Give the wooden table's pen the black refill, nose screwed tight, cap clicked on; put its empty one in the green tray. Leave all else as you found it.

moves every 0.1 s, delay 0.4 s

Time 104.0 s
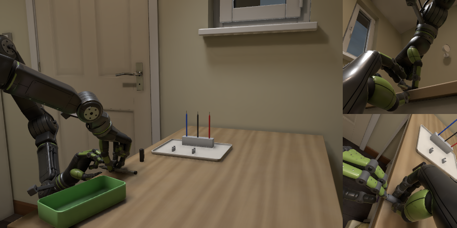C510 R457577465500600500549500587006t513534624i522555625m504554624r489543556l478542551e394498400 L445581470591500459492598483024t515473625i523434626m506433625r490459566l479460559e375562540

L500499500545500480500
L501498500545500480500e508473532
L501498500545500480500
L500498500545500480500
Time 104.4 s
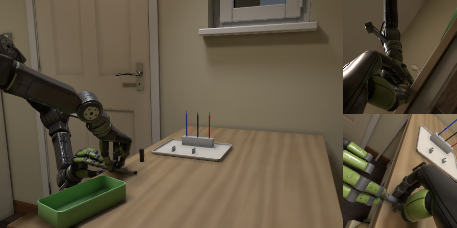C510 R457577465500600500549500587006t513534624i522555625m504554624r489543556l478542551e394498400 L446581470591499459523584549024t515473625i523434626m506433625r490459566l479460559e381554554

L500498500544500481500
L499498500537500484500
L499498499529501487500
L499499500525501489500e460531483
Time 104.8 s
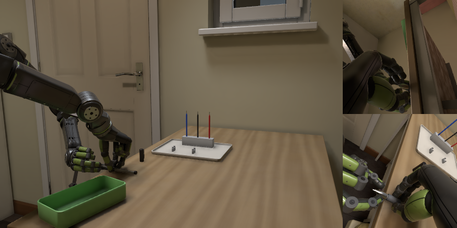C510 R457577465500600500549500587006t513534624i522555625m504554624r489543556l478542551e394498400 L446581471591499459540523589024t515473625i523434626m506433625r490459566l479460559e384544568

L500500501528500488500e460533474
L500501501537499484500
L502501501543498481500
L502500501545498480500
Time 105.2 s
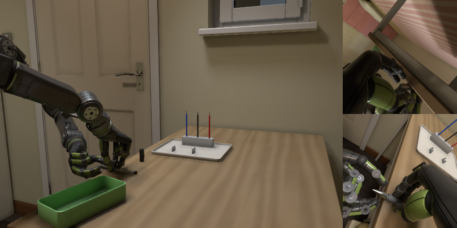C510 R457577465500600500549500587006t513534624i522555625m504554624r489543556l478542551e394498400 L445580470591499458539463584024t515473625i523434626m506433625r490459566l479460559e373547570

L502498500546498480500
L502498498545498480500e502512467
L502499497545499479500
L501499496546499480500
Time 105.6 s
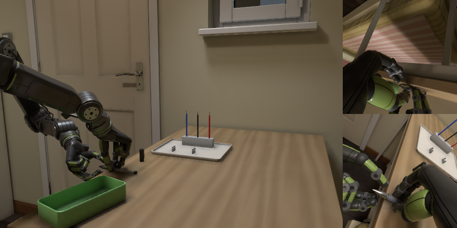C510 R457577465500600500549500587006t513534624i522555625m504555624r489543556l478542551e394498400 L445581471590500457521413544024t515473625i523434626m506433625r490459566l479460559e359561555

L500499496546499480500t500497500i500501500e509505475
L501499496546500479500t501493498i500503499m500503499r500500498l500500499e509503479
L501500496546500479500t500498500i500501500m500501500r499500500l500500501
L501500497545500480500t500496499i500503500m500502500r500500499l501500500
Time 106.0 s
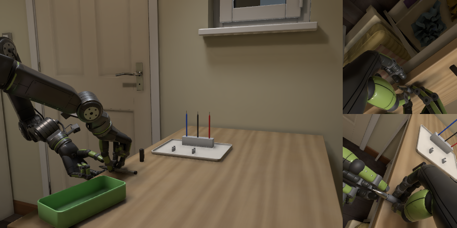C510 R457577465500600500549500587006t513534624i522555625m504555624r489543556l478542551e394498400 L446581471591500458494401486024t515473625i523434626m506433625r490459566l479460559e360565545

L500500497537500483500t500496499i500503499m500502499r500500497l501500497
L500500498520500491500t500501500i500501500m500502500r500500501l500501500
Lt500499500i500501500m500501500r500500501l500500501
L500500500500500500500t500497500i500502500m500502500r500500499l500500499
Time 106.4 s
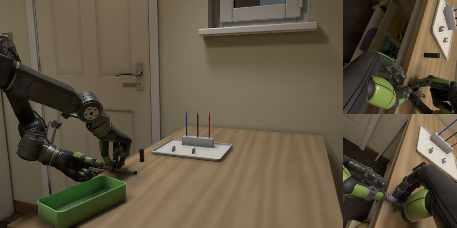C510 R457577465500600500549500587006t513534624i522555625m504554624r489543556l478542551e394498400 L447581470591500458467440427018t516468624i523436625m506435625r490459565l478460559e365566536

Lt500502501i500499500m500500501r500500501l500500501
Lt500498501i500504501m500504501
L500500499500501500500t500503501i500503501
L500500498i500505500m500505500
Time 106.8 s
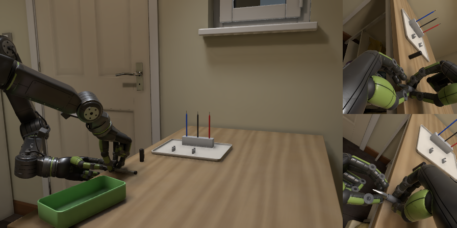C510 R457577465500600500549500587006t513534624i522555625m504555624r489543556l478542551e394498400 L447581470591501458460474412016t515467624i523437625m506437625r490460565l479461559e368566534

L500500498500501500500i500507500m500506500
Li500506500m500506500
Li500503500m500506500
Lt500497499i500504498m500502499
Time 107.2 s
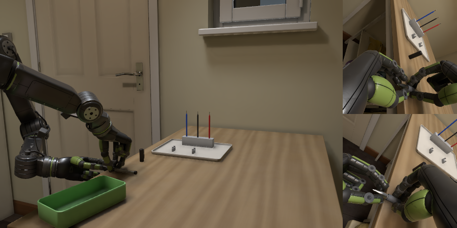C510 R457577465500600500549500587006t513534624i522555625m504555624r489543556l478542551e394498400 L447581470591500458459474412011t515466624i523440626m506440626r490460566l478461559e368566534

Lt500492498i499505498m500503498r500500498l501500498
L501499499t500492498i499505498r500500497l501500497
Lt500494498i499505498r500500497
Lm499503498r500500497l501500497
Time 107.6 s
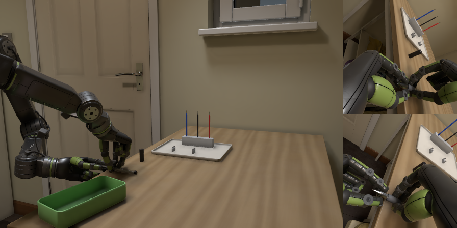C510 R457577465500600500549500587006t513534624i522555625m504555624r489543556l478542551e394498400 L447581469590500457459474413008t515469625i524445626m506445626r490460566l478461560e368566534

Lr500500497
Lt501496499r500500497l500500498
Lr500500497l500499498
L500499500493500503500
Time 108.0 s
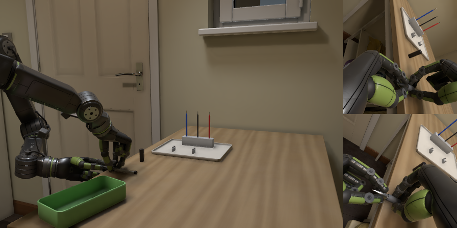C510 R457577465500600500549500587005t513534624i522555625m504555624r489543556l478542551e394498400 L447581469590500457459474413002t515464623i524447625m507446625r490460563l479461557e368566534

L500499500476500511500
L500500500463500517500t500496499r500499499l500499499
L500499500458501519500
L500499501457501520500l500499499
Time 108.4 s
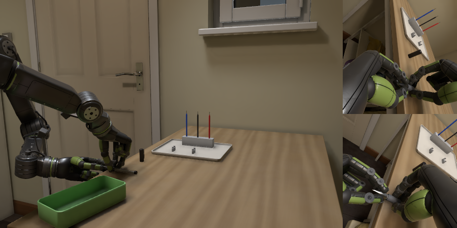C510 R457577465500600500549500587005t513534624i522555625m504555624r489543556l478542551e394498400 L447581469590500457459473413002t515463623i524447625m506447625r490460560l479460554e368566534

L500499501458501520500r499499499
L501500500458501520500
L500500500457501520500i499503499r499499499
L500500500457501520500e494494523
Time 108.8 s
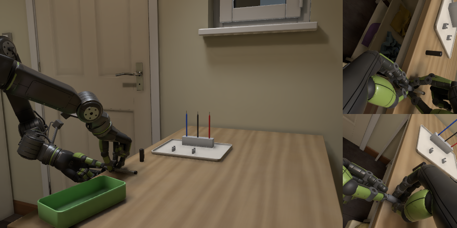C510 R457577465500600500549500587006t513534624i522555625m504555624r489543556l478542551e394498400 L447580469590500457476417450001t515463623i524448625m506446625r491459558l479459553e363566539

L500500500458501520500
L500499500464500517500
L501499500481500509500
L500499500495501502500
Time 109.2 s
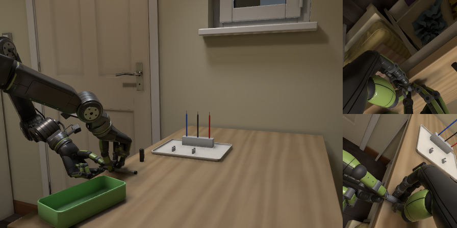C510 R457577465500600500549500587006t513534624i522555625m504555624r489543556l478542551e394498400 L447580469590500457502400504001t514463623i524448625m506446625r490458558l478459552e361564546

hold
L500500499
L500500499494500503500
L499500498477501511500m500502499
